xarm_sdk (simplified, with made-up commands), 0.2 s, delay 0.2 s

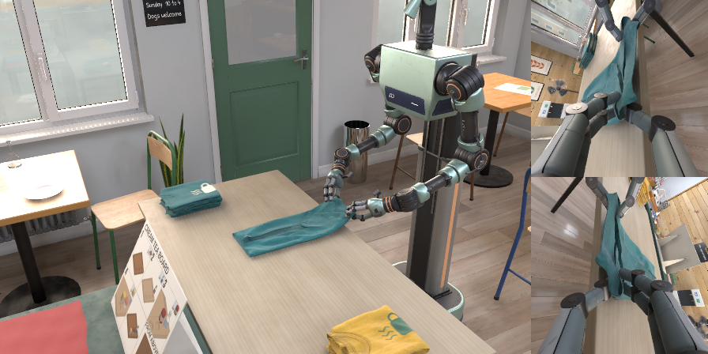R 410 -71 53, 66 63 -41, 54 -1 84, 0, tips 0 -10 147, 12 7 148, -12 6 148. L 412 73 54, 63 -65 -42, -54 1 -84, 0, tips 0 7 146, 12 -6 147, -12 -7 148. Base. Camera 1409 1453 1035, -38 -82 -43, -90 44 -4
right.set_servo_cartesian([409.9, -71.4, 53.0, 116.2, -20.3, 124.2])
right.set_gripper_position(0)
right.move_thumb(0.0, -10.4, 146.7)
right.move_index(11.5, 6.7, 147.6)
right.move_middle(-11.5, 6.1, 147.8)
left.set_servo_cartesian([412.4, 72.7, 53.9, -116.4, -20.4, -126.3])
left.set_gripper_position(0)
left.move_thumb(0.0, 6.5, 145.8)
left.move_index(11.5, -6.3, 147.1)
left.move_middle(-11.5, -6.6, 147.9)
base.move(0.0, 0.0, 0.0)

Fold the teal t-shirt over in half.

right.set_servo_cartesian([416.0, -71.7, 64.8, 120.6, -23.1, 122.5])
right.move_thumb(0.0, 17.6, 131.0)
right.move_index(11.5, -14.9, 136.3)
right.move_middle(-11.5, -16.4, 136.2)
left.set_servo_cartesian([419.1, 72.3, 66.0, -120.6, -23.1, -124.7])
left.move_thumb(0.0, -19.3, 130.5)
left.move_index(11.5, 13.7, 136.6)
left.move_middle(-11.5, 15.9, 135.5)
